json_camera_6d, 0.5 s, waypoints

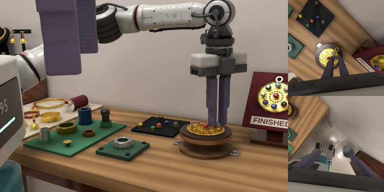R -62 -44 299, 3 97 24, 5 24 -97, 128. L 183 59 805, 3 97 25, 94 -11 32, 18. Base. Camera 331, -3 -97 -24
{"right": {"position": [-0.062, -0.044, 0.299], "rotation": [0.998, -0.043, 0.042, 0.051, 0.242, -0.969], "gripper": 0.128}, "left": {"position": [0.183, 0.059, 0.805], "rotation": [-0.342, -0.220, 0.914, 0.939, -0.115, 0.324], "gripper": 0.018}, "base": [0.000, 0.000, 0.000]}

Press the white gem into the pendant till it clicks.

{"right": {"position": [-0.062, -0.044, 0.299], "rotation": [0.998, -0.043, 0.042, 0.051, 0.242, -0.969], "gripper": 0.128}, "left": {"position": [0.182, 0.051, 0.802], "rotation": [-0.330, -0.220, 0.918, 0.943, -0.116, 0.312], "gripper": 0.000}, "base": [0.000, 0.000, 0.000]}
